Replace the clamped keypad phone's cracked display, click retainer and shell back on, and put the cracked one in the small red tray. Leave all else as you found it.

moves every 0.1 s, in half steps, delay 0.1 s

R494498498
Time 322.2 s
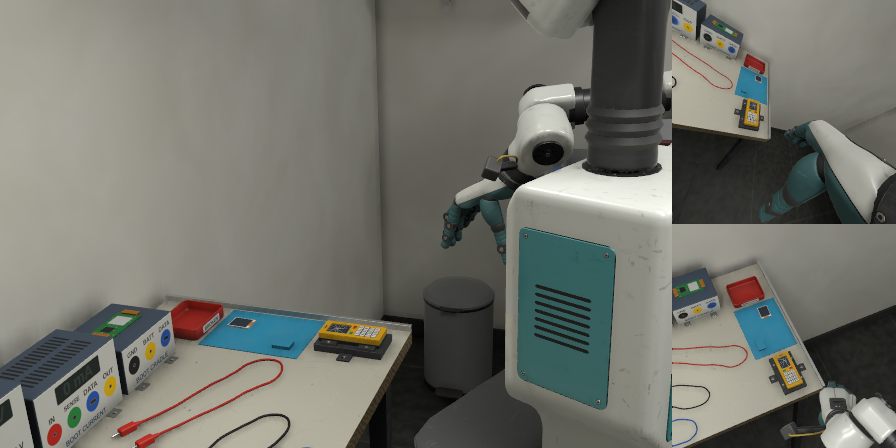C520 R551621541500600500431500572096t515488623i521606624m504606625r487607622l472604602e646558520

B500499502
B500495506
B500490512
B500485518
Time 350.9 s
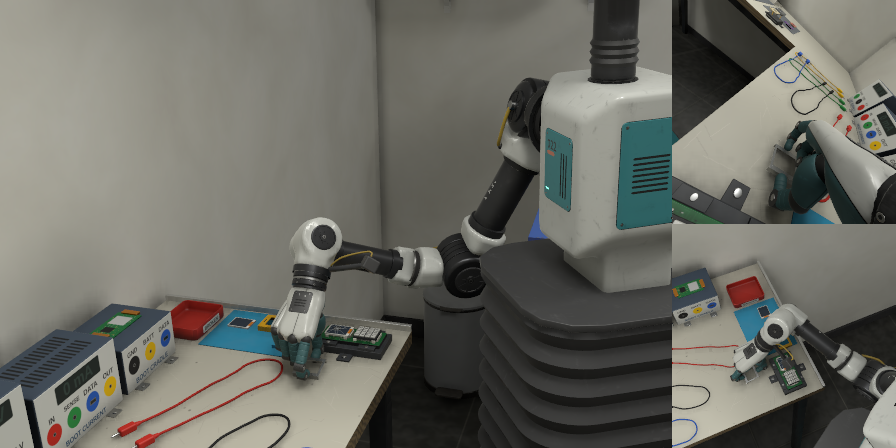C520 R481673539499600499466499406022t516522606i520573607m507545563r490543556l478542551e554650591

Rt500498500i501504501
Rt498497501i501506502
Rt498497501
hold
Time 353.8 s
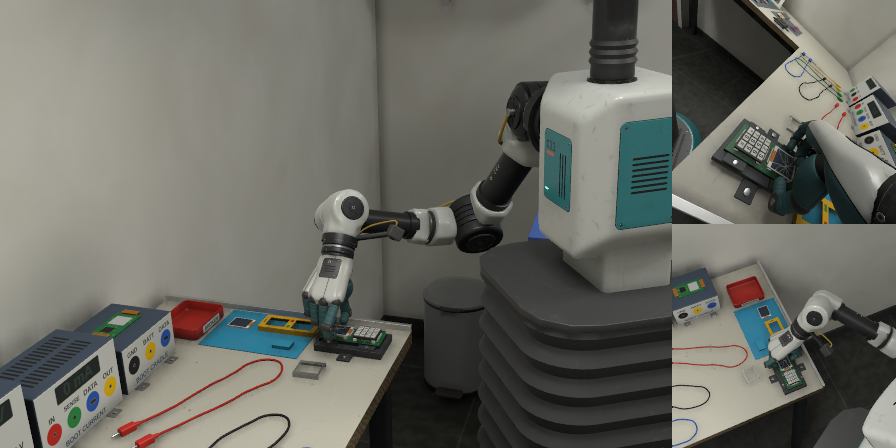C520 R493668563500600500466500406026t516519606i516575607m507544575r490541566l479539559e564640622

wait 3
Rt501504500i501495500
hold
hold
Rt500502500i500496500
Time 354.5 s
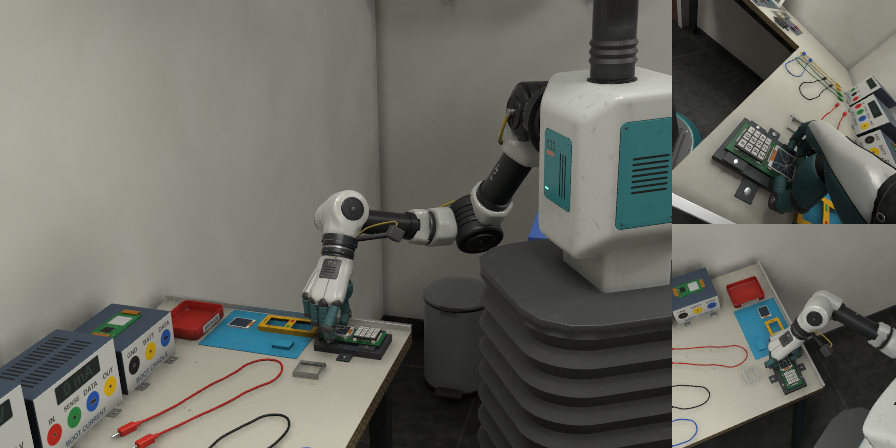C520 R493669563500600500466500406020t517522606i517571607m507544575r490541566l479539559e564640622

Ri500496500
Rt499497500i500496500
Rt500499500i500498500m500500499
Rt500502499i500496499m500500497r500500498l500500498
Ri501496498r500500497
Rt501505499i501495498m500500497l501500497
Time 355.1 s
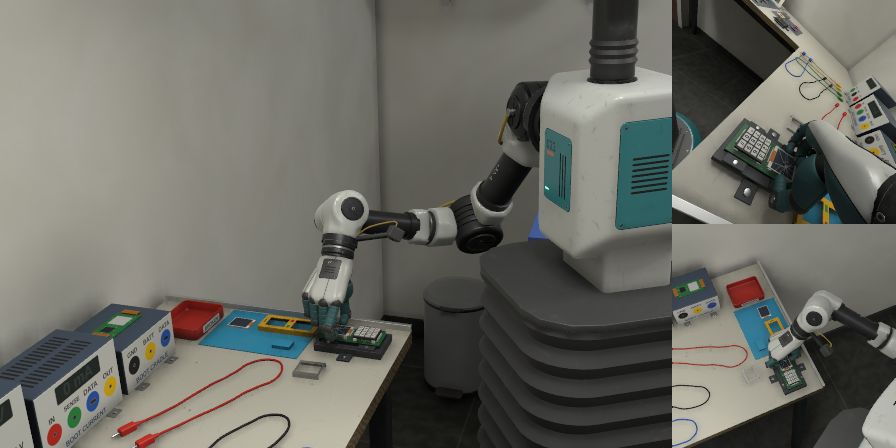C520 R493669563500600500466500406018t516523606i517568608m507544573r490541565l479539558e564641622

Ri501495498m500500497r500500497
Rm500500497r500500497l501501498
R501498498t500502500i501495499m500500497l500500498
R501496498m500500497r500500497l500500498
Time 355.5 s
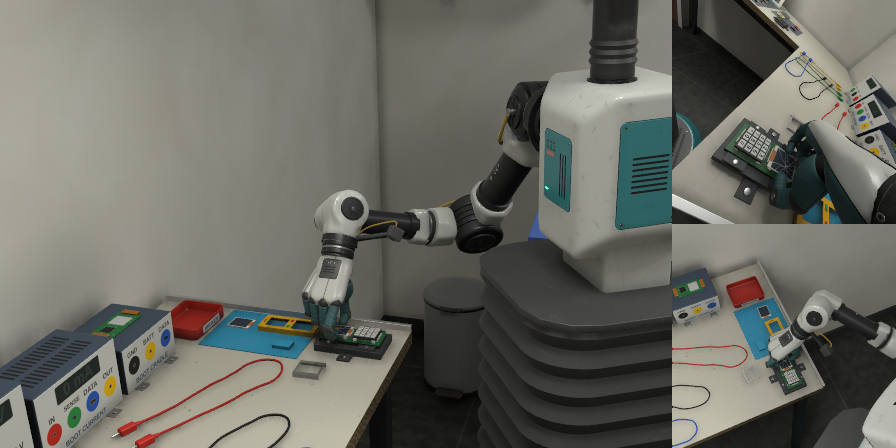C520 R493668563500600500466500406017t517524606i517568607m507544569r490541561l479540556e564640622

R501490498t500502499m500500497r500501498l500500498
R496480500
R483468504502500505500
R463466510503500512500t500503498m500501498r499501498l500501499
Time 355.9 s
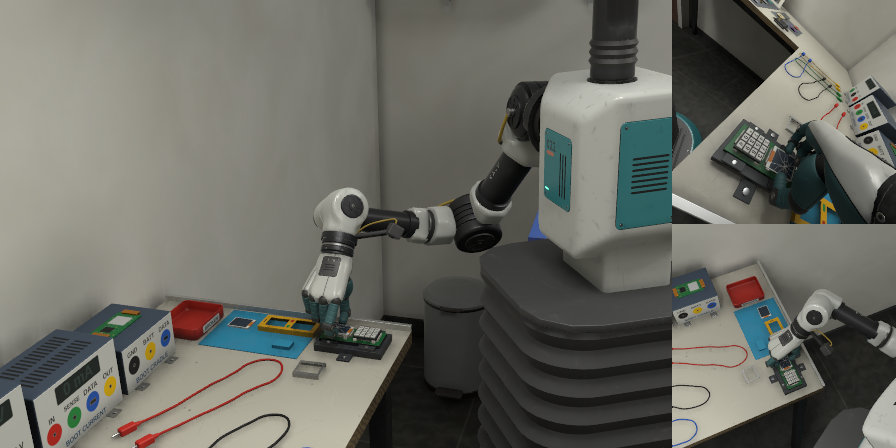C520 R492667563500600500466500406017t517524607i518568608m507544566r490541559l479540554e563640622

R438474517507500520500
R418482524509502525500
R406490528512502529500m500500499r500501498l500501499
R401494530513502531500
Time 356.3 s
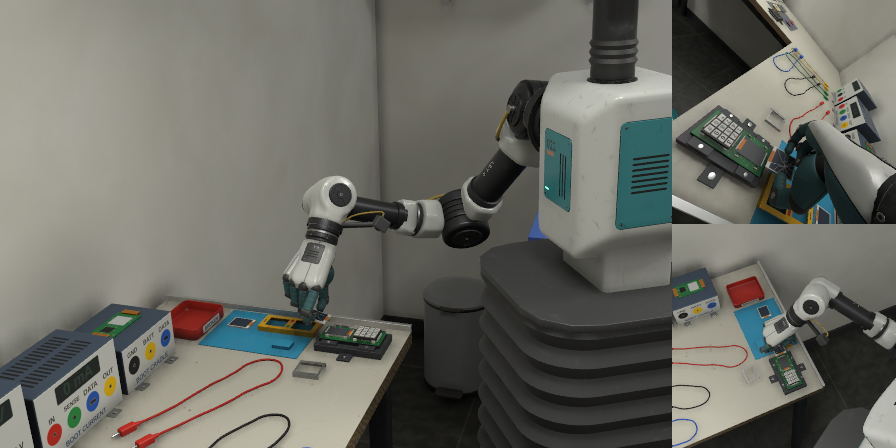C520 R477661568485599506465500406017t517524607i518568608m507545564r490542557l478541552e555637621

R401496530513500531500
R401496530512500533500
R401496530512500533500
R401496530512502533500
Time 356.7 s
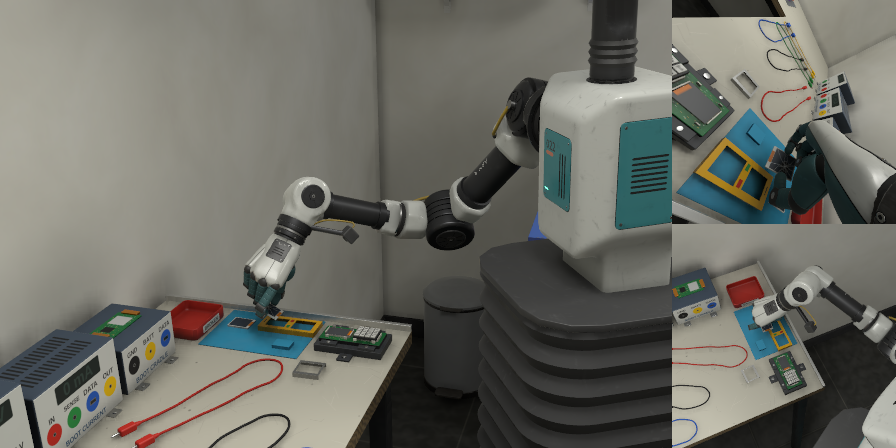C520 R458661574466593513465500406017t517524607i518568608m507545564r490543556l478542552e549637618

R401496530512502533500
R402498531511500531500
R408498528511500531500
R421496523511502526500
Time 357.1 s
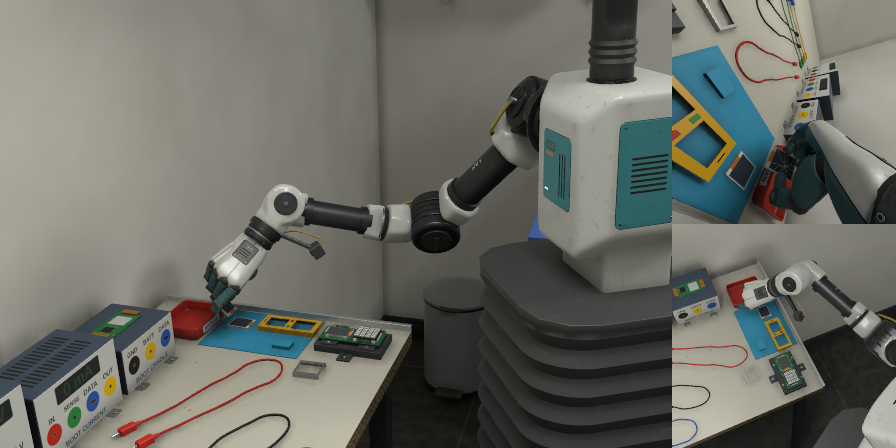C520 R436661582447582521464500407017t517524607i518568608m507545564r490543556l478542552e542635613

R445496516507502520500
R470496509503500512500
R490498502
R498494499501500503500
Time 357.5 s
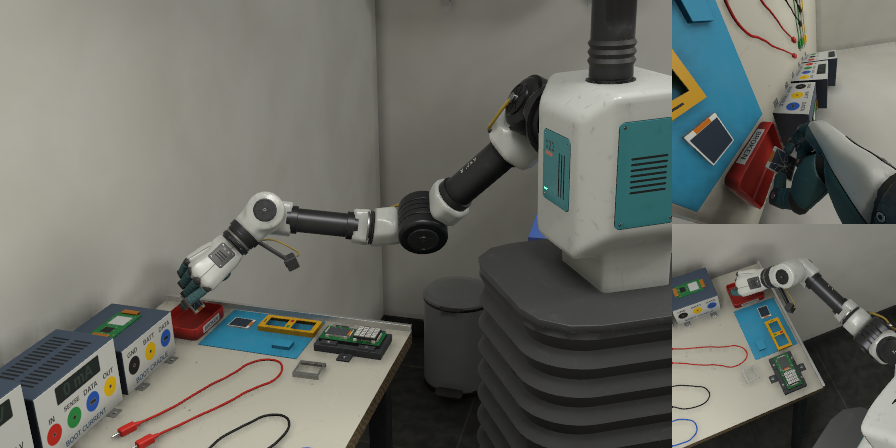C520 R422660586436573525464500407017t517524607i518568608m507545564r490543556l478542552e536634609

hold
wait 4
R505496498
hold
hold
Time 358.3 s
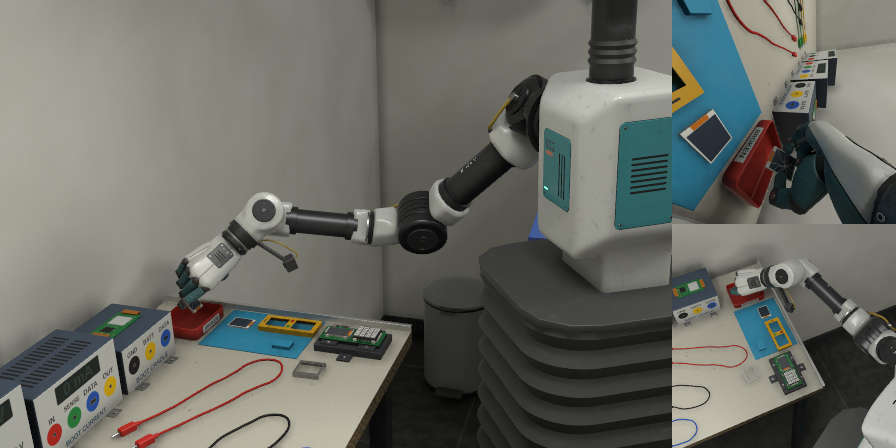C520 R422660586436572525464500407017t517524607i518568608m507545564r490543556l478542552e536634609

hold
R503502499
R501510498
R502520496
R501524498
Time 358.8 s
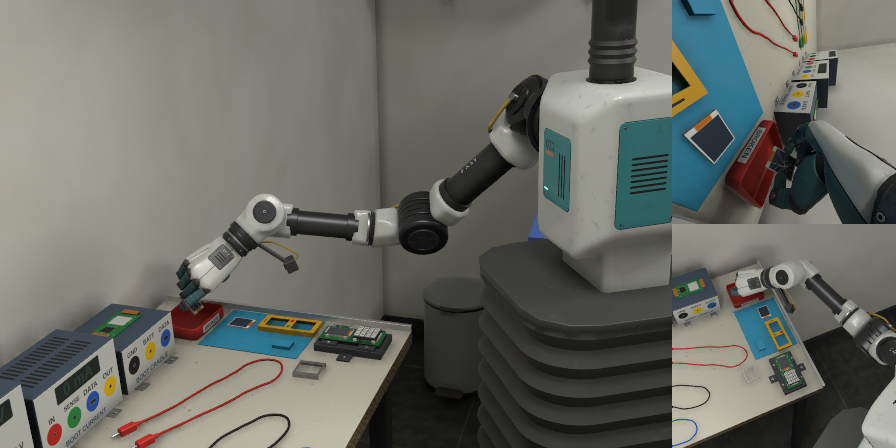C520 R422662586436572525464500407017t517524607i518568608m507545564r490543556l478542552e536634608

R503524499
R503520499
R503510497
R503504497i500496499m500500499l500500499
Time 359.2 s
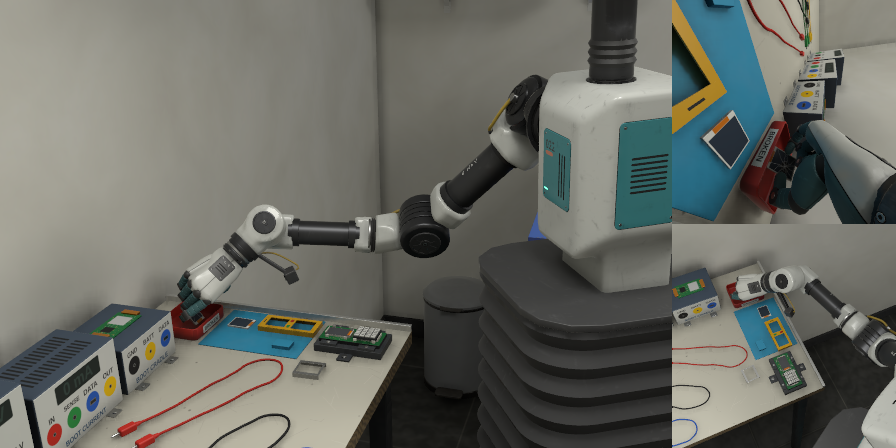C520 R422667586436572525463500407017t517524607i518568608m507545564r490543556l478542552e537635607

Rt500501500i500499500m500500499l500500499
Rt500499500i500501500m500500501l500500501
Rt500496500i500503500m500500501l500500501
Ri500503499
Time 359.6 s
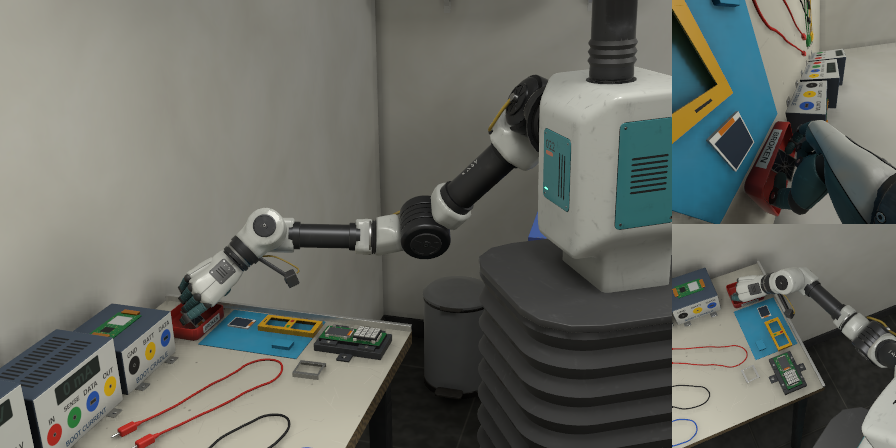C520 R422668586436572525464500407018t517524607i517569608m507545563r490543556l478542551e537636607

Rt500498500i500504500m500499503r500499502l500500501
Rm500499505l500500503
Rl500500501
Ri499500500m500500505r500500502l501498503
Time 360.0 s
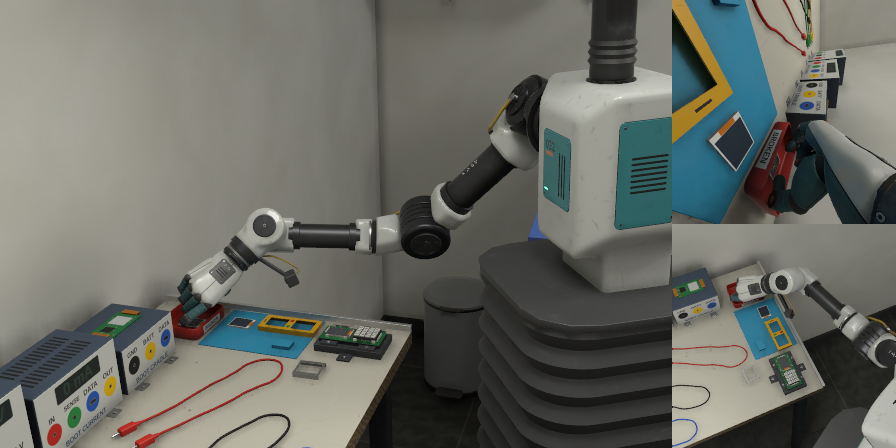C520 R422668586436572525464500407022t517521607i517573608m507543567r490542558l477541553e537636607

Rm500500505r500499506l501499503
hold
R501494498m500500503r500500504l500500503
R503488499r500500502
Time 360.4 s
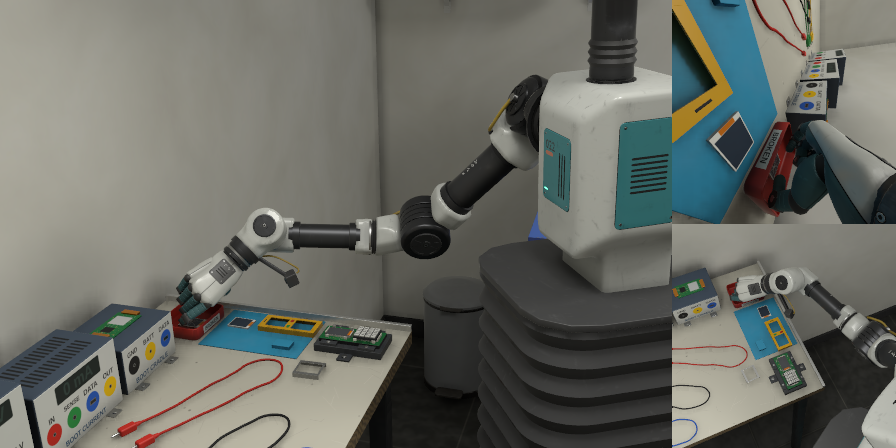C520 R422668586436572525464500407022t517521607i517573608m507543572r490541563l478540556e537636607

R504482500r500500502
R511476500499500493500l501500501
R518474499494500484500t499497500i500503500
R529476499489500474500r500499501
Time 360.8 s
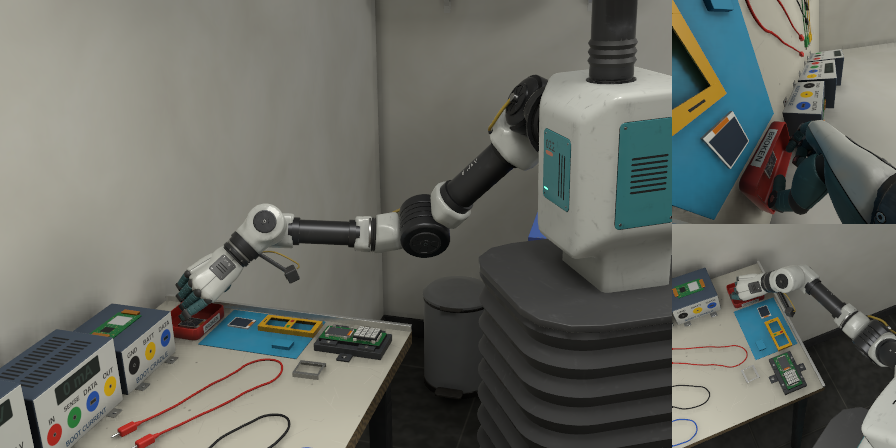C520 R423665586438575524464500407022t517521607i517573608m507543574r490541565l478540558e536634608

R538484498486502466500l500499501
R542488498484502461500
R544492499484500456500
R545494502484500456500
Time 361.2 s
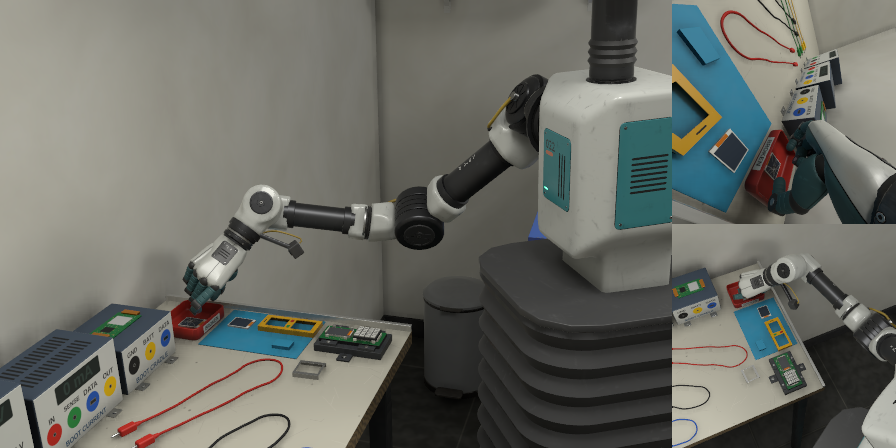C520 R432663586459590516463500407026t516518607i516576608m507543574r490540566l478539559e533630611

R545494502484500456500
R544496499485500459500l501500500
R539496499486500461500
R530496500490500472500
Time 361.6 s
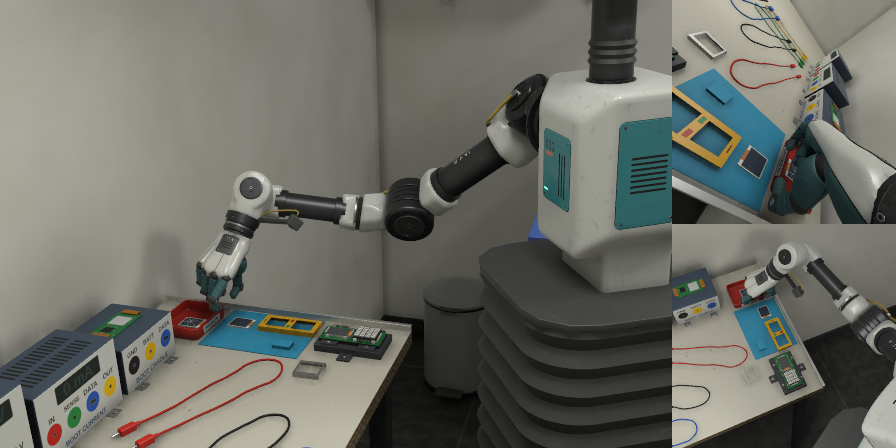C520 R442663586488599505463500407026t516518607i516576608m507543574r490540566l479539560e529626611

R522494500493500482500
hold
R505496498499500497500
hold
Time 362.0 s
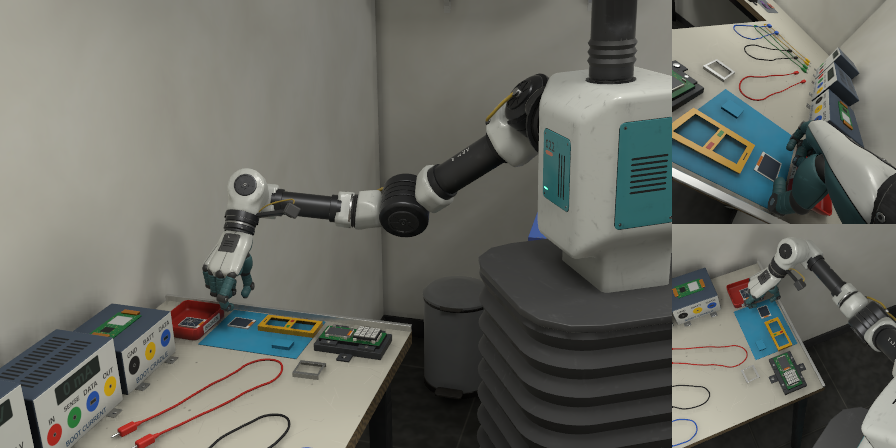C520 R446663586500600500463500407026t516518607i516576608m507543574r490540566l479539559e528625611

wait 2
R503506497
R506518496
R510532496
R510536496
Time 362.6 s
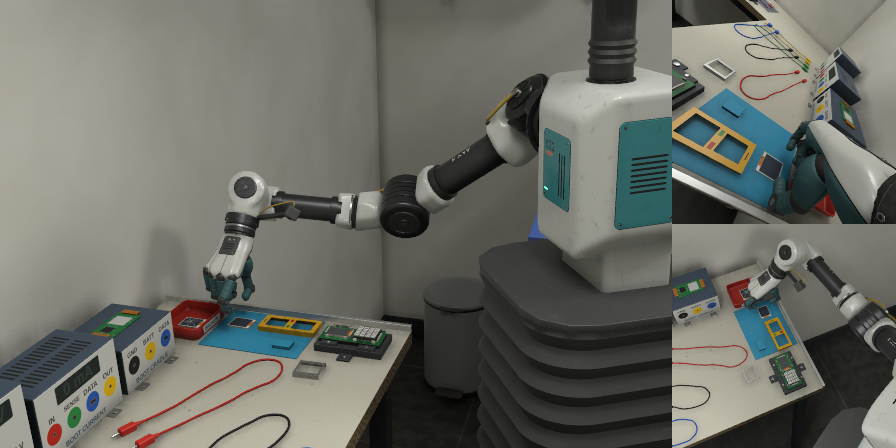C520 R446665585500600500463500407026t516518607i516576608m507543574r490540566l479539559e529626610

R507534494
R504524495
R503514499
R503506499
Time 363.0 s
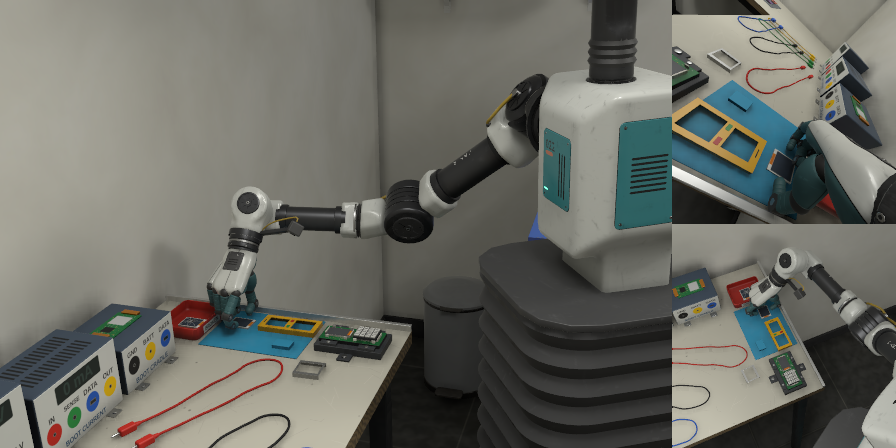C520 R447673585500600500463500407026t516518607i516576608m507543574r490540566l479539559e530628609

R503500499
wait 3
Rt500499500i499501500
hold
Rt500499499
hold
Rt501504500i501496500
hold
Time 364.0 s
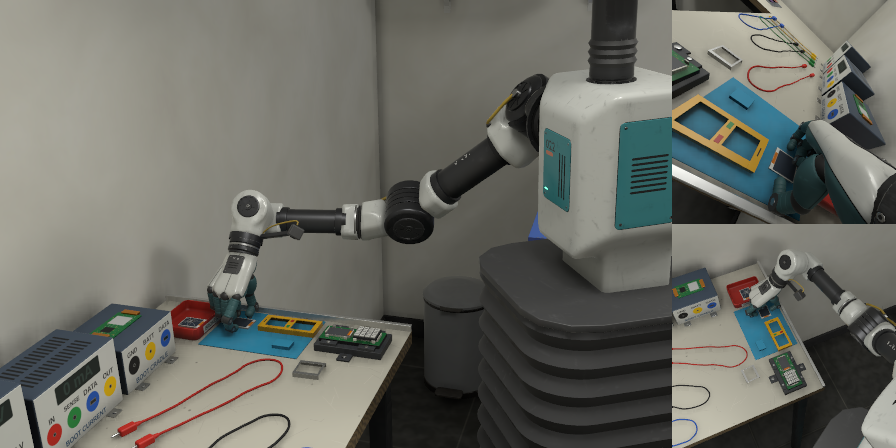C520 R447674585500600500463500407025t516519606i516575607m507543574r490540566l479539559e530628609

Ri501495500
Rt500502500i500495500
hold
Rt500501500i500496501
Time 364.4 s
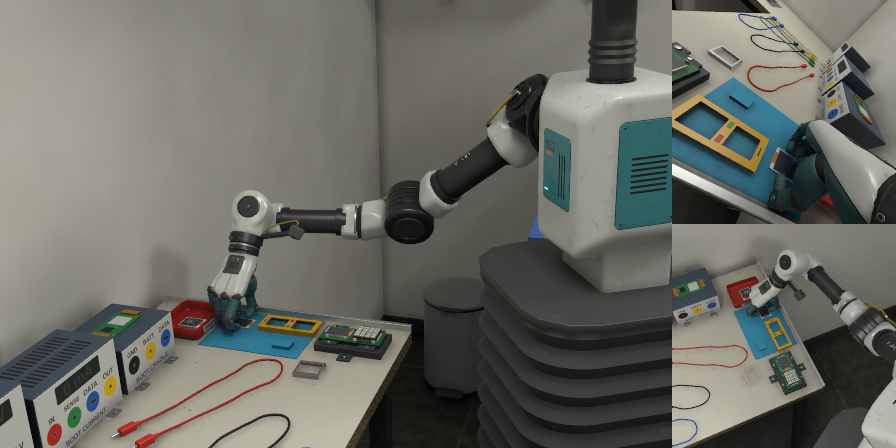C520 R447674585500600500463500407019t517523606i517570607m507543574r490540566l479539559e530628609

Rt500503500i500496501
Ri501495501
Rt500500499i500499500
Rt500502498i500497498m500500498r500501498l500500499
Rt500503499m500500497r500500497l500500497
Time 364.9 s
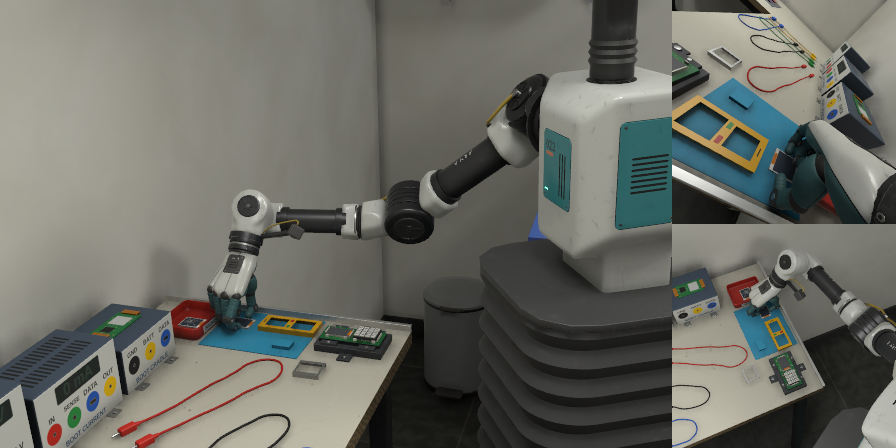C520 R447674585500600500463500407017t517523607i517568608m507543574r490540566l479539559e530628609

Rt501504499i501495498m500500497
R503498499m500500497r500500497l501500497
Rm500500497r500500497l501501498
Rt500503499m500500497l501501498
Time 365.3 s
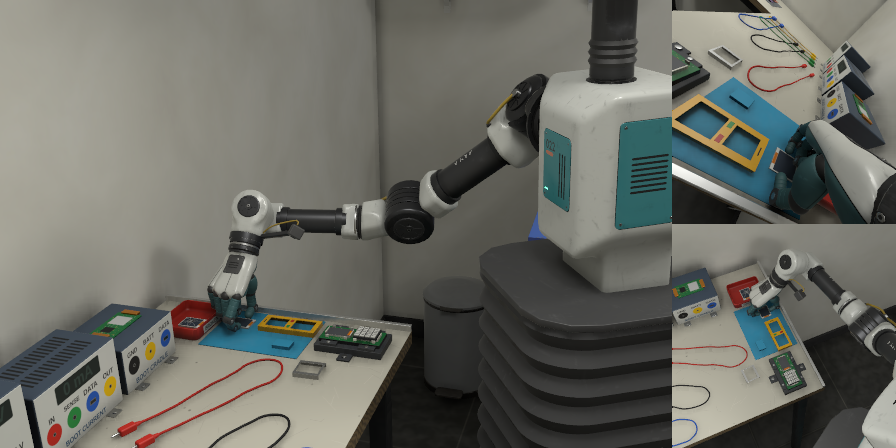C520 R447674585500600500463500407017t517524606i517569608m507543570r490540562l479539556e530628609

Rm500500497r500500497l500500498
R503492499
R503484497m500500497r500501498l500501498
R506468496
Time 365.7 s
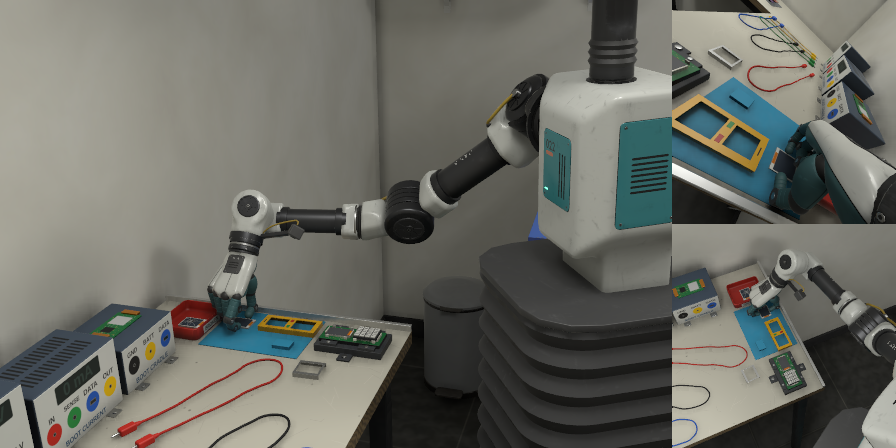C520 R447674585500600500463500407017t517524607i517569608m507544567r490540560l479540554e530628609

R511454494
R530450486m500501499r499501499
R552458474
R578474464
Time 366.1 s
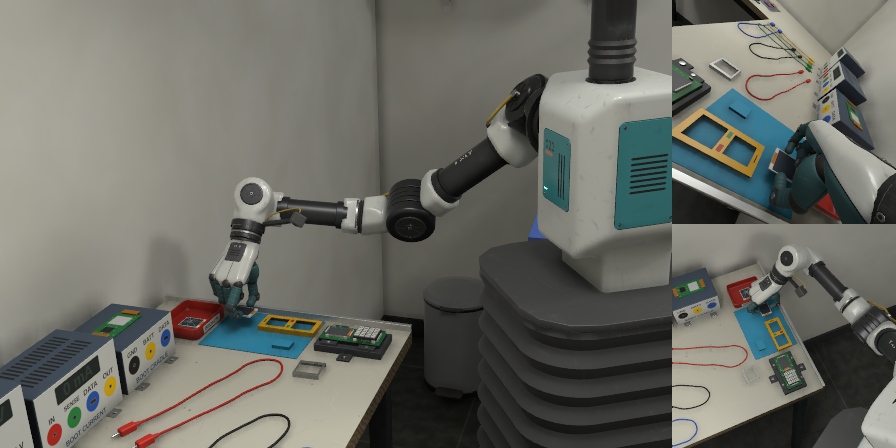C520 R450666584500600500463500407017t517524607i517568608m507544565r490541559l479541553e532629612

R592488456501498498500
R600496453
R598498452498498499500
R601498451498498499500
